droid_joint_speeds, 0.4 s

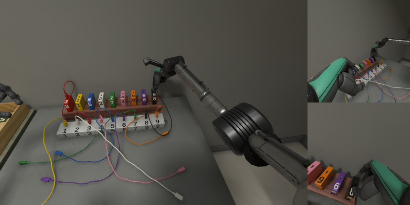R joints 61 7 -33 43 30 -55 26, 715 -103 137, 2 27 -96, 100 -8 0, 22, tips 15 21 124, 15 73 125, 6 43 74, -10 40 65, -21 39 59. L joints 6 46 27 113 93 -83 -1, 423 312 325, 3 -57 -82, -91 33 -26, 13, tips 15 -27 124, 15 -67 126, 6 -44 74, -10 -40 66, -22 -39 60. Torso joints 329. Base. Head -8 40. Camera 105 -12 592, 73 -11 -68, -14 -99 1

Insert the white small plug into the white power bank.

[0.03, 0.08, 0.04, 0.19, 0.02, -0.19, 0.01, 0.79, 0.000, 0.005, -0.001, -0.001, -0.003, 0.000, 0.000, 0.000, 0.000, 0.000, 0.000, 0.000, -0.001, 0.000, 0.003, 0.00, 0.00, 0.00, 0.00, 0.00, 0.00, 0.00, 0.87, 0.000, 0.000, 0.000, 0.000, 0.000, 0.000, 0.000, 0.000, 0.000, 0.000, 0.000, 0.000, 0.000, 0.000, 0.000, 0.000, 0.000, 0.000, 0.000, 0.00, 0.00]
